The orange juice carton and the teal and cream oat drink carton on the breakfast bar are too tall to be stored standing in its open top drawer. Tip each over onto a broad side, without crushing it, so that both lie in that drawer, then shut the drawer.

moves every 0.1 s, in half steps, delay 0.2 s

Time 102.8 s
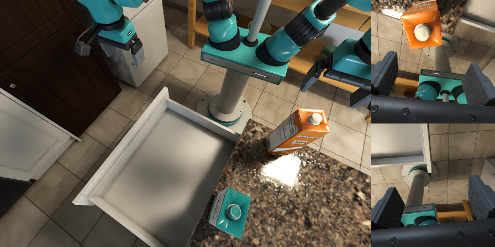C564 R452596355500600499409500541094 L579582309500600501409500542094

hold
R511502497499500501500
R530506495496498504500
R551508490493498507500
R566508488492498509500
R580508485489496512500
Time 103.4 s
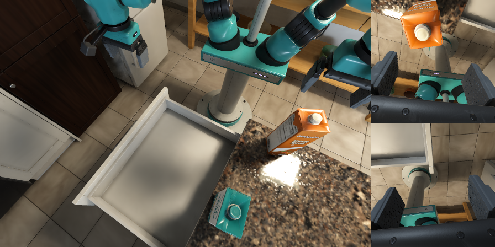C564 R456597354498600497409499541094 L579582309500600501409500542094

R591508481484494515500
R601508480479494516500
R601508483478494518500
R600506481476494516500
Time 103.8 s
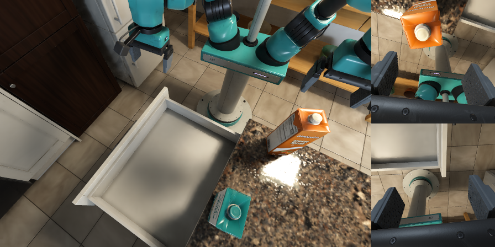C564 R475598350488598487408494538094 L579582309500600501409500542094

R604506480474494516500
R598506480474492516500
R597504481472492515500
R589504482472492512500
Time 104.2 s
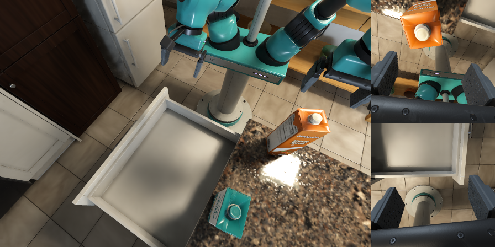C564 R497600346476592469407488536094 L579582309500600501409500542094

R583504482473492511500
R579506483475492509500
R574504485473492508500
R573504483475492506500
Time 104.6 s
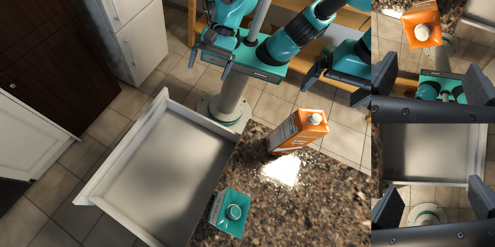C564 R516601342470581450407486533094 L579582309500600501409500542094

R573504483475492506500
R574506482473492505500
R577506482472490504500
R581508480472490504500
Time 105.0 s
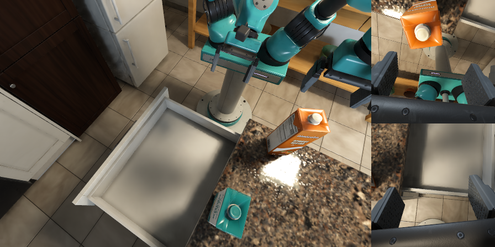C564 R533602339469568434406487531094 L579582309500600501409500542094

R587508480469488504500
R594510479465488503500
R595512477465488500500
R598518474466486501500
